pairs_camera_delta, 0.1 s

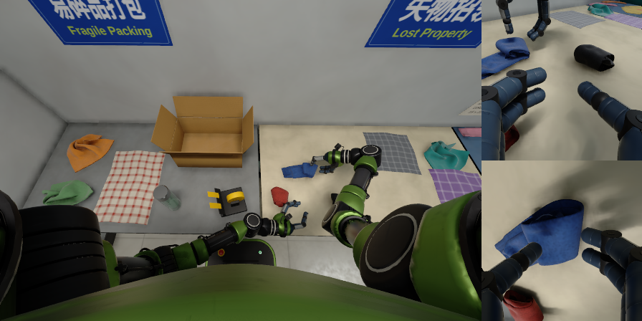R 380 30 947, -33 34 88, 88 45 15, 40, tips 0 -29 146, 12 28 147, -12 28 147. L 256 211 818, 78 -40 48, 59 71 -38, 32, tips 0 25 146, 12 -24 147, -12 -24 147. Base. Head 0 62. Camera 1712, 0 -47 -88

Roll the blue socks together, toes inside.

R: position x=-1 y=+3 z=+11 rotation rx=-0.1 ry=+2.2 rz=+2.2 grip=+1 thumb thumb_x=+0 thumb_y=+0 thumb_z=+0 index index_x=+0 index_y=+0 index_z=+0 middle middle_x=+0 middle_y=+0 middle_z=+0 | L: position x=+0 y=+0 z=+0 grip=+1 thumb thumb_x=+0 thumb_y=+1 thumb_z=+0 index index_x=+0 index_y=+0 index_z=+0 middle middle_x=+0 middle_y=+0 middle_z=+0 | base forward=+0 left=+0 turn_left=+0.0 | head pan=+0.2 tilt=+0.0
